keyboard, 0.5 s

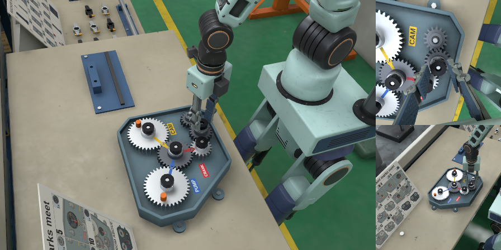R 90 727 653, 0 100 0, 71 -1 70, 38. Base. Camera 828, 5 75 65, 100 -7 0

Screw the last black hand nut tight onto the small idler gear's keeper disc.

> x20
